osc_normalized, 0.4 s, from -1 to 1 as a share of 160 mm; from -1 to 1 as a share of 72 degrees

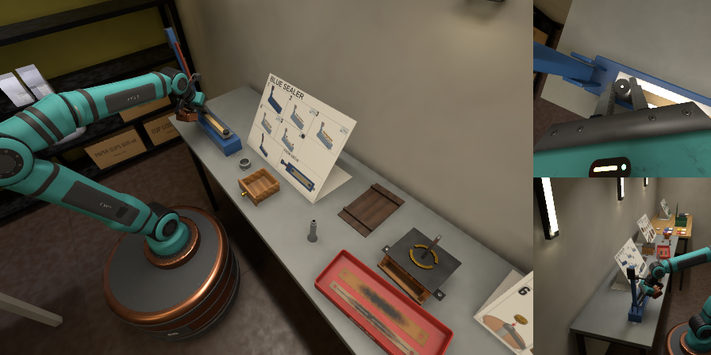R 504 73 98, 49 13 -86, 27 -96 0, 26. Base. Camera -87 -796 710, 50 46 -74, 60 -80 -9

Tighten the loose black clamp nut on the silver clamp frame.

[0.005, -0.011, -0.001, -0.001, 0.001, 0.331, 0.34, -0.001, -0.002, -0.001]
